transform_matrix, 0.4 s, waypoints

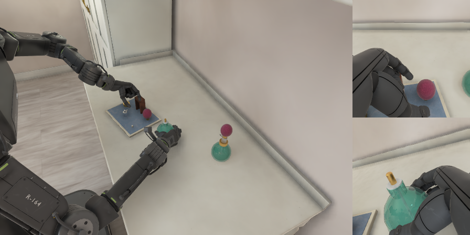R 564 -51 803, 9 88 -47, 100 -9 2, 65, tips 13 2 105, 17 77 105, 3 81 105, -10 77 102, -23 77 91. L 487 94 872, 25 -54 -81, -91 -42 0, 30, tips 13 -10 104, 12 -69 105, 5 -36 62, -8 -33 55, -18 -33 50. Base. Camera 302 -633 1446, 35 66 -67, 89 -45 2
right matrix: 0.021 0.996 0.088 0.564 0.471 -0.087 0.878 -0.051 0.882 0.023 -0.471 0.803; gripper: 0.065; thumb: 0.013 0.002 0.105; index: 0.017 0.077 0.105; middle: 0.003 0.081 0.105; ring: -0.010 0.077 0.102; little: -0.023 0.077 0.091
left matrix: 0.339 -0.906 0.253 0.487 -0.731 -0.423 -0.535 0.094 0.592 -0.003 -0.806 0.872; gripper: 0.030; thumb: 0.013 -0.010 0.104; index: 0.012 -0.069 0.105; middle: 0.005 -0.036 0.062; ring: -0.008 -0.033 0.055; little: -0.018 -0.033 0.050
base: 0.000 0.000 0.000

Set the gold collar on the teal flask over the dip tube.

right matrix: 0.025 0.996 0.086 0.565 0.472 -0.088 0.877 -0.051 0.881 0.018 -0.472 0.802; gripper: 0.049; thumb: 0.014 0.046 0.095; index: 0.015 0.051 0.104; middle: 0.003 0.067 0.104; ring: -0.008 0.068 0.102
left matrix: 0.461 -0.821 0.337 0.454 -0.666 -0.571 -0.480 0.195 0.587 -0.003 -0.810 0.847; ring: -0.008 -0.034 0.055; little: -0.018 -0.033 0.049
